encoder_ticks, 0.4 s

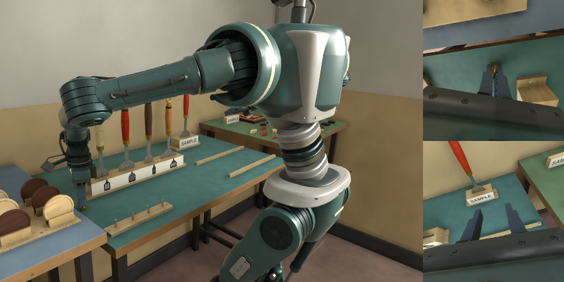R joints 32 79 -61 129 0 -54 87, 474 -331 208, 87 -7 -50, -9 -100 0, 42. L joints 66 57 -96 79 81 -62 -87, 469 387 29, 1 0 -100, 93 -36 1, 6. Torso joints 421. Base. Camera -373 782 502, 62 -72 -30, -75 -66 4
2416,2943,1354,3521,2052,1437,3037,42,2799,2697,959,2943,2973,1342,1060,6,421,0,0,2048

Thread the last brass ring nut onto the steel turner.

2416,2943,1354,3521,2051,1437,3038,42,2827,2720,972,2985,2973,1302,1090,0,421,0,0,2048
